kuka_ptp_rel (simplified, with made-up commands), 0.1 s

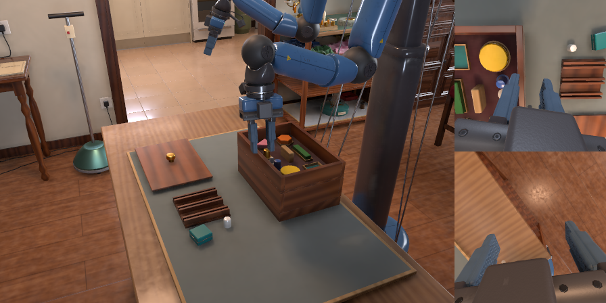R joints 18 2 121 0 -103 0, 471 -343 1022, 32 -11 -94, -31 -95 0, 94. L joints 15 9 102 -13 -108 70, 472 367 966, 0 21 -98, 100 -2 -1, 31. Torso joints 791. Base. Camera 726 1176 1436, -18 -85 -50, -98 21 -2

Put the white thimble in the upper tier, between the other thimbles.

L: PTP_REL {A1 0.15, A2 2.04, A3 -5.39, A4 -0.36, A5 3.78, A6 -0.69}
